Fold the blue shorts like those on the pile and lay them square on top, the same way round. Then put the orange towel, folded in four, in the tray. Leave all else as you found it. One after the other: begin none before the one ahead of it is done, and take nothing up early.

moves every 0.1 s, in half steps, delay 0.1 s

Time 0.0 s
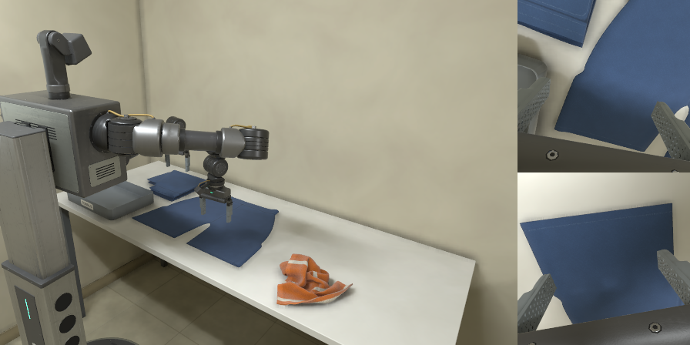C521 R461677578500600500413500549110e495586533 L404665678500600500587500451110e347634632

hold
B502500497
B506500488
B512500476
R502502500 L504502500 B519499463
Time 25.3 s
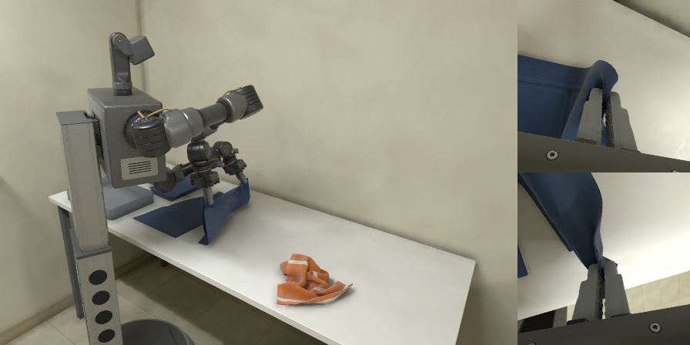C521 R454667588519598491582479447005e488563584 L487682683550585516575467444006e395664643

R505498486500504502500 L521500483 B499500505
R502500488500504502500 L515500485500504500500
R500500490 L513498487500504500500
R502500492500502500500 L510500490
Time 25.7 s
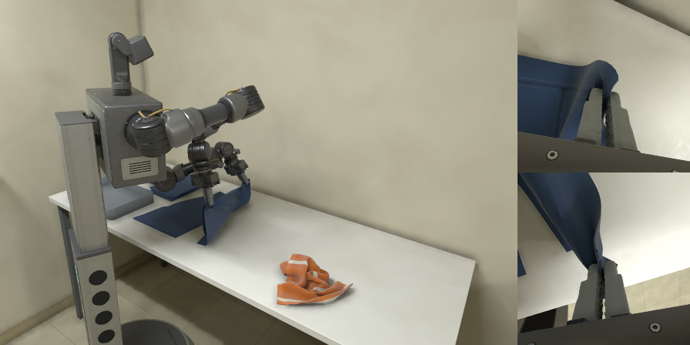C521 R454667586518598490581480445005e489563584 L489682680550585515574466442006e397663641

hold
L502500498
hold
hold
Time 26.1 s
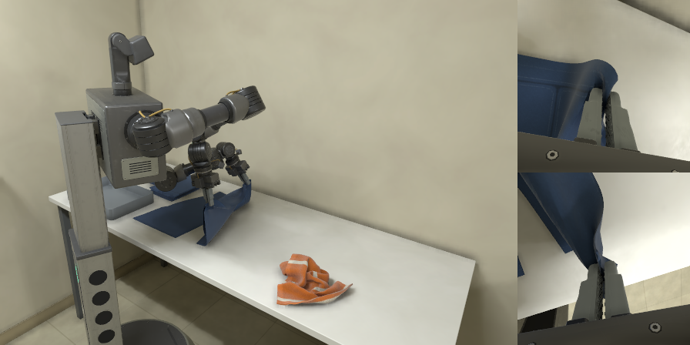C521 R454667585518598490580480444005e489563583 L491682679550585515574466441006e397662641

hold
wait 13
Le492504510
hold
Le489504516
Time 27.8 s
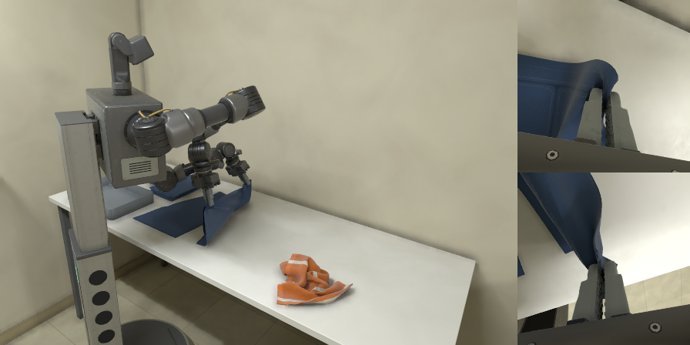C521 R454667585518598490580480444005e489563583 L491682678551585515574466441006e397663642

hold
Le493500518
Le497498520
Le499496522
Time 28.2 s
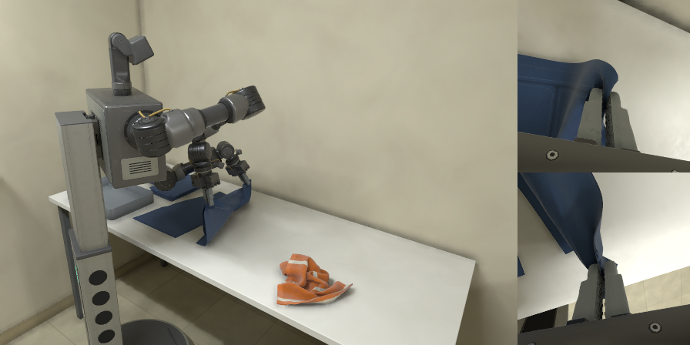C521 R454667585518598490580480444005e489563583 L491682678550585515574466441006e395663645

Le503494518
Le505492522
Le507490526
Le507490528
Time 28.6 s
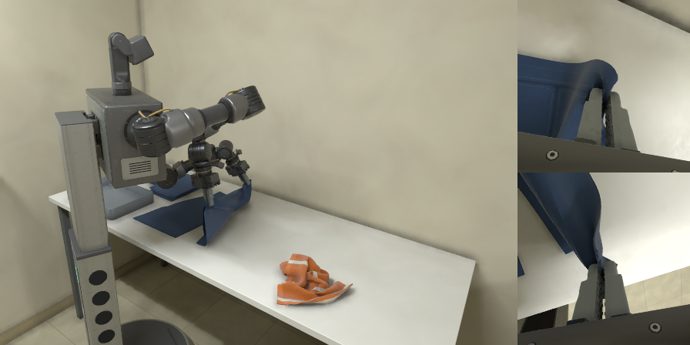C521 R454667585518598490580480444005e489563583 L491682679551585515574466441006e395662651

Le509486532
Le509484536
Le508482542
L500500500e506480548
